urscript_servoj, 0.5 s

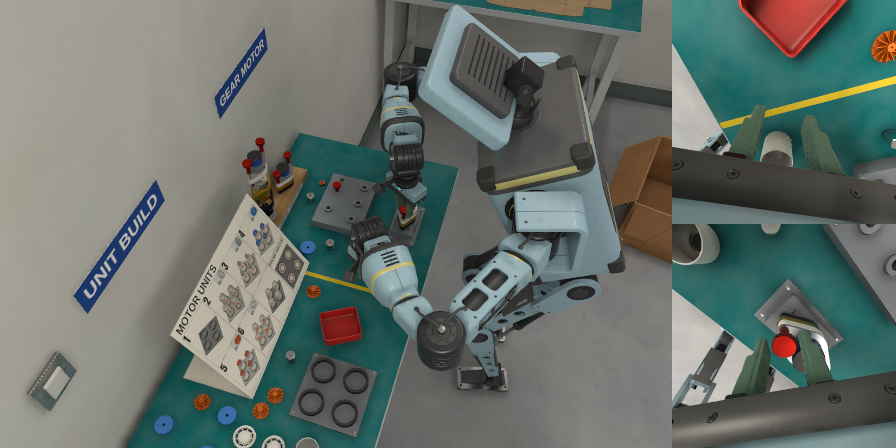R joints 112 10 -87 112 87 -93 -124, 357 27 124, -1 0 -100, 72 -69 0, 32. L joints 109 58 -86 120 85 -90 -69, 433 259 102, 0 0 -100, 75 -66 0, 40. Torso joints 407. Base. Camera 364 1060 1395, 11 -60 -79, -99 -13 -4
servoj([1.9633, 0.1667, -1.5265, 1.9599, 1.5257, -1.6305, -2.1599]) # right
rq_move(182) # right
servoj([1.9058, 1.0080, -1.5087, 2.0982, 1.4895, -1.5654, -1.2056]) # left
rq_move(162) # left
set_torso([0.407])
set_base([0.000, 0.000, 0.0000])

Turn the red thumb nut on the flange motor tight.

servoj([1.9786, 0.1660, -1.5363, 1.9632, 1.5287, -1.6194, -2.5472]) # right
rq_move(212) # right
servoj([1.9092, 1.0087, -1.5064, 2.0990, 1.4922, -1.5680, -1.2058]) # left
set_torso([0.406])
